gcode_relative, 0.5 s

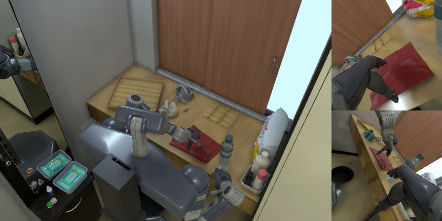R 288 -234 933, 15 14 -98, 71 67 20, 96, tips 15 -12 123, 21 106 124, 4 106 125, -13 107 122, -28 104 102. L 488 25 861, 7 1 -100, -100 1 -7, 96, tips 15 12 123, 21 -105 124, 4 -106 125, -13 -106 121, -28 -104 103. Base. Camera -453 -498 2235, 55 43 -72, 60 -80 -1

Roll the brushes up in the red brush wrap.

T2 G91 G1 X5.9 Y0.2 Z-30.0 A-0.1 B3.6 C0.0 S96.0
